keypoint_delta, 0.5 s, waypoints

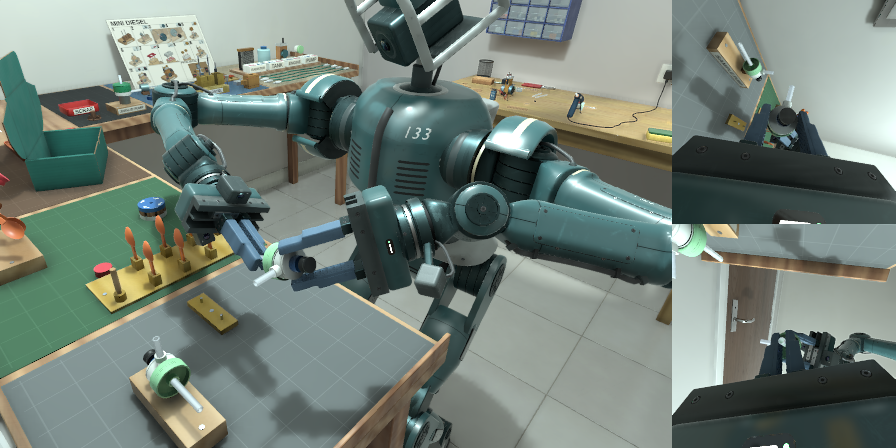R -89 316 446, 58 29 -76, 67 36 65, 7. L -38 293 404, -95 29 -10, -30 -94 14, 37. Base. Camera 489, 1 51 86, 100 -3 0

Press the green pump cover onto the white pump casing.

R500501499505501504496496495 L499500500511537496489467506 B500500500
